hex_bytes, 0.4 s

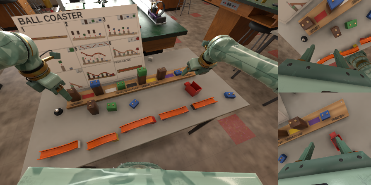R 283 406 427, -6 93 37, 99 1 15, 72. L -322 360 249, 0 100 0, 89 0 -45, 64. Base. Head 1 54. Camera 1320, 0 81 59, 100 0 0

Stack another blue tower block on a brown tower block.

631C748767B97F08B75958008008008008008006C1800800800800800
